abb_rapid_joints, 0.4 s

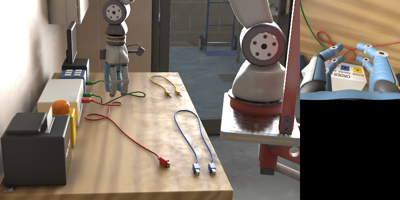R joints -2 23 125 -2 31 -114, 731 12 92, 2 -2 -100, -48 88 -3, 32, tips 18 -24 146, 18 24 146, -18 24 147, -18 -24 146. Torso joints 387. Base. Camera 374 1360 536, 17 -93 -32, -98 -18 1
MoveAbsJ [-2.3,23.0,125.1,-2.4,30.8,-114.3], vmax, fine, tool0;
g_MoveTo 31.9;
Set_thumb [18.3,-23.7,146.4];
Set_index [18.4,24.2,146.3];
Set_middle [-18.4,24.0,146.6];
Set_ring [-18.4,-23.8,146.4];
Set_torso [387.0];
Set_base [0.0,0.0,0.0];

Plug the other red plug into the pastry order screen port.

MoveAbsJ [-13.9,22.6,126.7,-3.3,31.2,-124.5], vmax, fine, tool0;
g_MoveTo 32.0;
Set_thumb [18.3,-22.9,146.1];
Set_index [18.4,24.3,146.3];
Set_middle [-18.4,23.9,146.3];
Set_ring [-18.4,-23.7,146.5];
